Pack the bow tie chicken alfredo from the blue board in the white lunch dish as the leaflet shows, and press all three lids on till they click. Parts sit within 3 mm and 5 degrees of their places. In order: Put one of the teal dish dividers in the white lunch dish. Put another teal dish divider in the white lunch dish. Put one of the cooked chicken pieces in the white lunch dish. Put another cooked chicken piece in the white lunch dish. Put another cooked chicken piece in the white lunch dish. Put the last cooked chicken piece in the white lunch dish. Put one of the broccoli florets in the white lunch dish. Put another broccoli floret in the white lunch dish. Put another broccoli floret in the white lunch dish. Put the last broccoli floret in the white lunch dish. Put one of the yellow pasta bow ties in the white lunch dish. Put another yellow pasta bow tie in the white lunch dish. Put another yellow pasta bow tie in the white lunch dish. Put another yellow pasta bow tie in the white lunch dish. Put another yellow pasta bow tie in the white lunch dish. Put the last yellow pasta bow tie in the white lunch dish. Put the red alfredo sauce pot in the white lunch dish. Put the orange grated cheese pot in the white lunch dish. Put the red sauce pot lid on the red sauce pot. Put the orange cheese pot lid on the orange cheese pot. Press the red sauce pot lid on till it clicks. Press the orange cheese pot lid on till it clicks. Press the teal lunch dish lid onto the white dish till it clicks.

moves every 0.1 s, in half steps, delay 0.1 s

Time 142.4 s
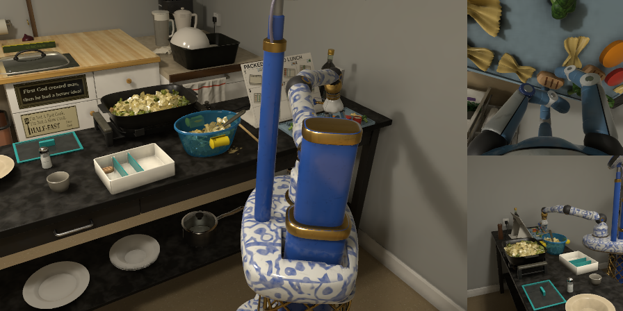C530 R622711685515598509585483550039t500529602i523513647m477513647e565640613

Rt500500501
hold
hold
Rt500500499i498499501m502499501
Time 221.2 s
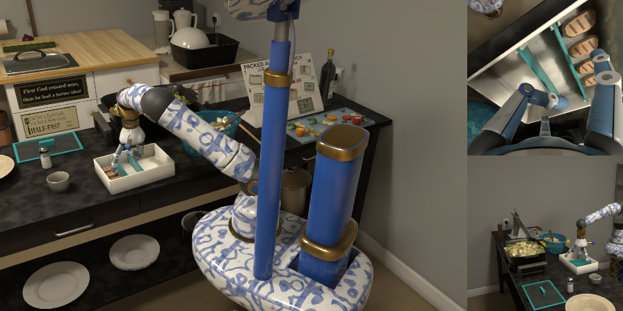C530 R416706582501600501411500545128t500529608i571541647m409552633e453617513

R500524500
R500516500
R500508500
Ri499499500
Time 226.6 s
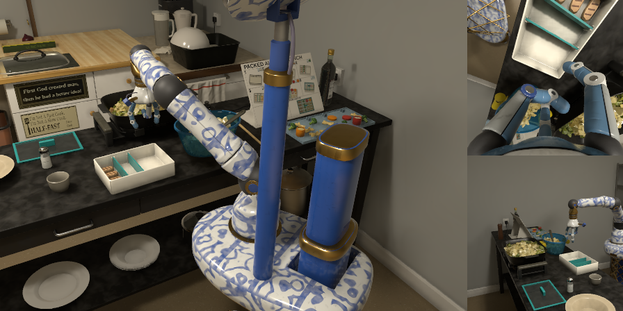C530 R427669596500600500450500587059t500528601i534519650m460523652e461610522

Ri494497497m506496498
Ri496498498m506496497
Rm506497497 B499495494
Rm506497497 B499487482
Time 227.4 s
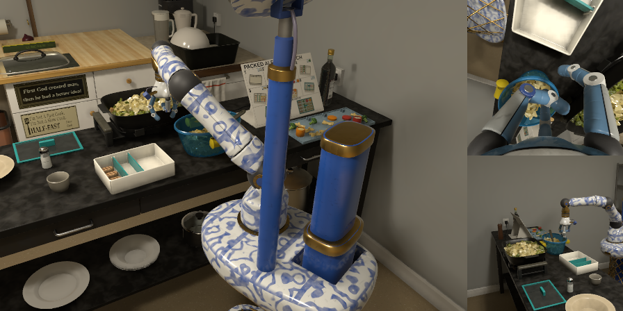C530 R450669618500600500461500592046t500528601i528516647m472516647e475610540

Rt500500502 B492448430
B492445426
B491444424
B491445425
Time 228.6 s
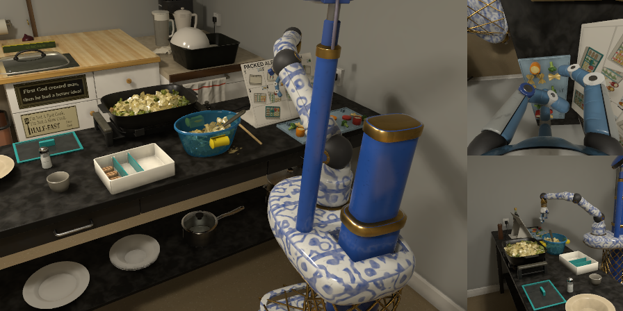C530 R565669672500600500509500600046t500528602i528516647m472516647e550610592

hold
hold
hold
hold
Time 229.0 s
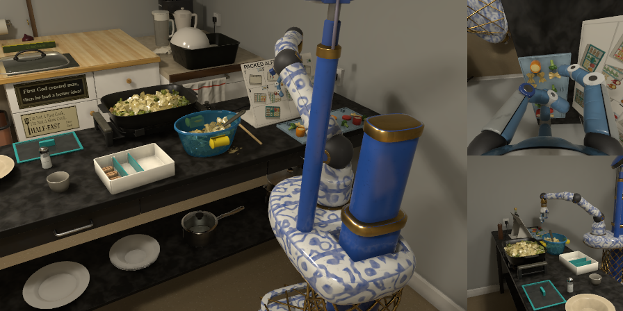C530 R565669672500600500509500600046t500528603i528516647m472516647e550610592

R511526509500512500500
R525556518500526500500
R534576525500540500500
R536578525500548500500
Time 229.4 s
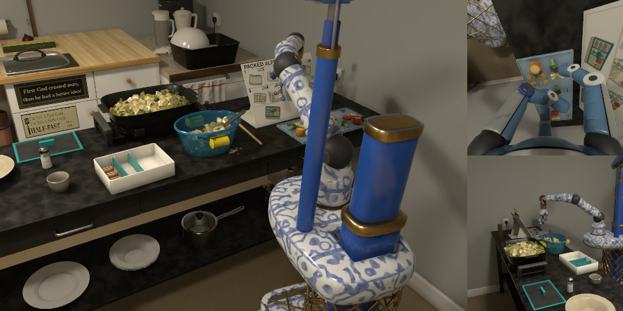C530 R569679676500600499526501597046t500528602i528516647m472516647e550615597

R538580525500548500500
R536578525502544500500
R527562518502534498500e502538524
R519540512502520498500e499528516
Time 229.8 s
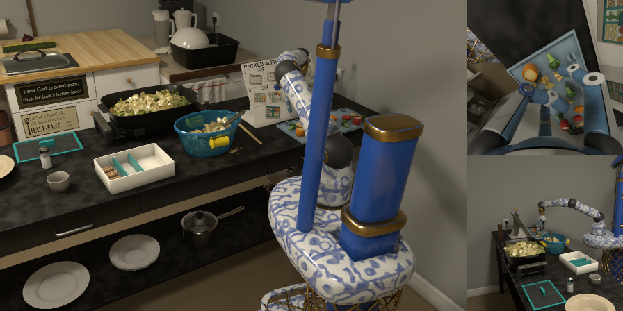C530 R576695680500600499555501584046t500528603i528516647m472516647e552624603

R509520507502508500500
hold
hold
hold
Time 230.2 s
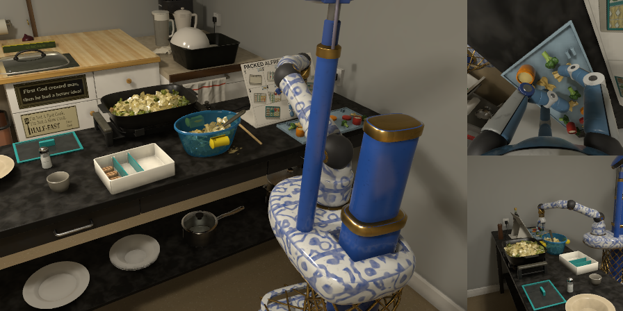C530 R577697681500600500558500582046t500528603i528516647m472516647e552625605

hold
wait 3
R502500500
hold
hold
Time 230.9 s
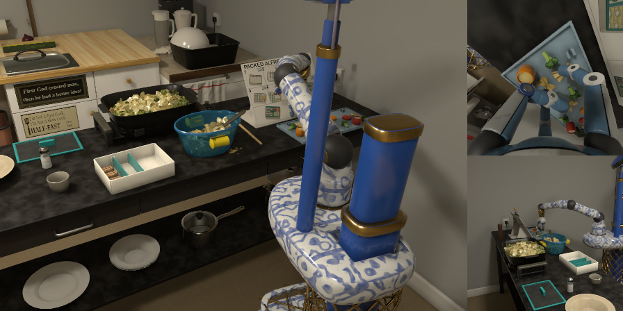C530 R578697681500600500558500582046t500528602i528516647m472516647e552625605

hold
hold
hold
hold
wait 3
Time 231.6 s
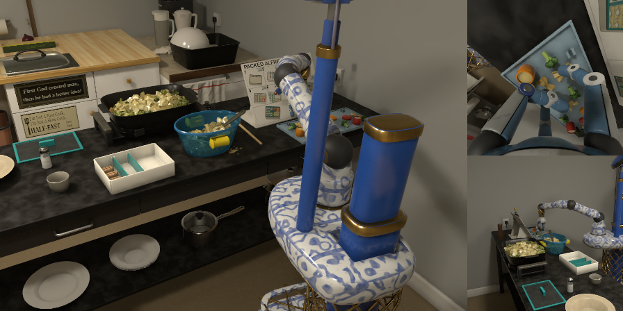C530 R578697681500600500558500582046t500528603i528516647m472516647e552625605

hold
hold
hold
hold
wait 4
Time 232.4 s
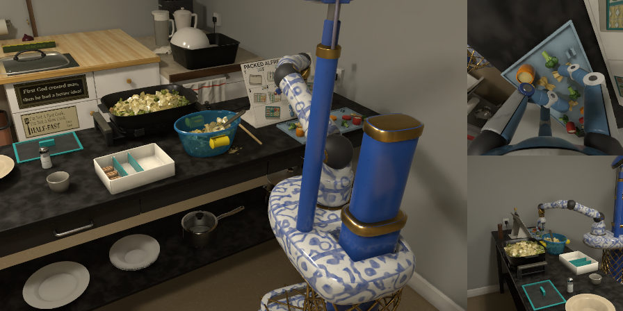C530 R578697681500600500558500582046t500528603i528516647m472516647e552625605

hold
hold
hold
hold
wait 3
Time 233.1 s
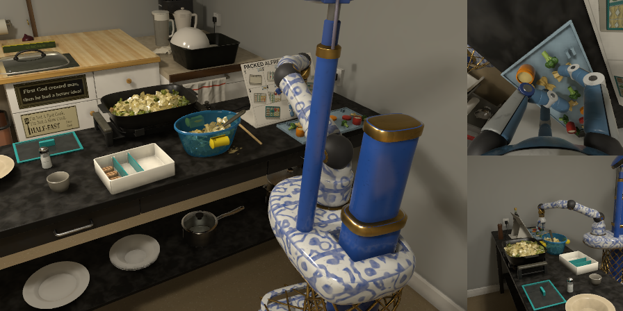C530 R578697681500600500558500582046t500528603i528516647m472516647e552625605

hold
hold
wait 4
R486524503500502500500
R474548504
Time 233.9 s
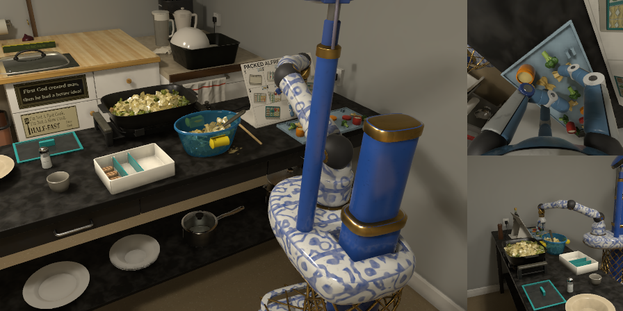C530 R577698682500600500558500582046t500528603i528516647m472516647e552626605

R478554504t500500499
R490544501
R498530500t500500501
R498522500t500500501
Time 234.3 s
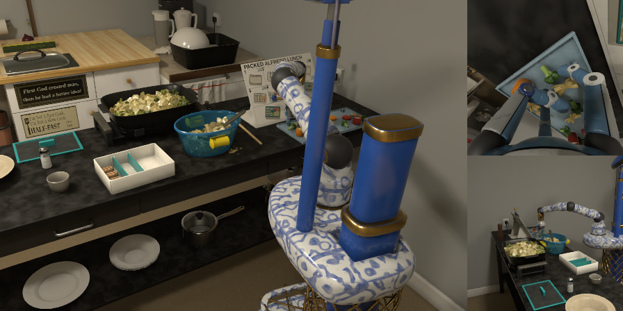C530 R574708682500600500558500581046t500528602i528516647m472516647e550630606

R500512498
hold
R500498500t500500499
hold
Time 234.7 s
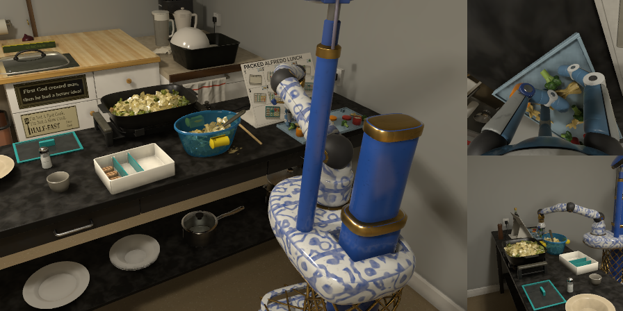C530 R573710682500600500558500581046t500528603i528516647m472516647e550631606

hold
hold
Rt500500501i497498501m503498501
hold
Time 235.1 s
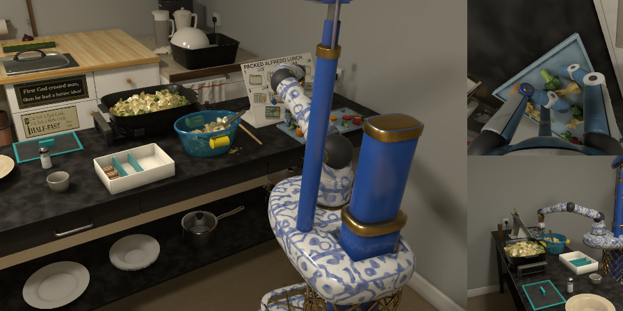C530 R573710682500600500558500581044t500528602i527515647m473515647e550631606

Ri497498501m503498501
Rt500500499i496498500m504498500
Ri496498500m504498500
Ri496498500m504497500
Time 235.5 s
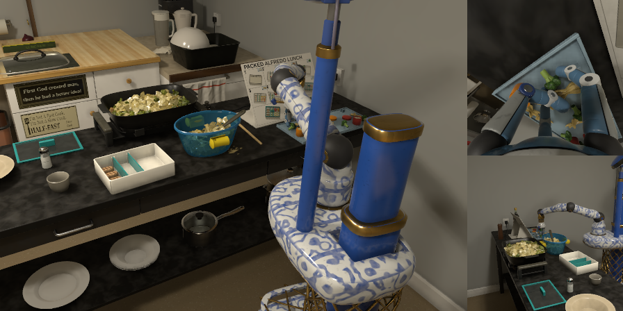C530 R573710682500600500558500581039t500528602i523513648m477513648e550631606

Rt500500501i496497500m504497500
Rt500500501i495497499m505497499
Ri494498499m506498499
hold
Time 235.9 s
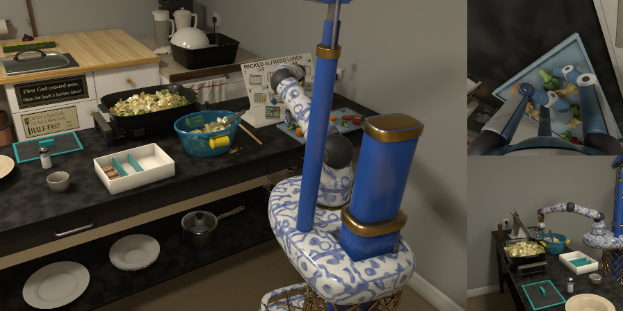C530 R573710682500600500558500581036t500528603i522511648m478511648e550631606

Ri495500499
Rt500500499
R500494500
R498468498
R494440496500502500500e497478488
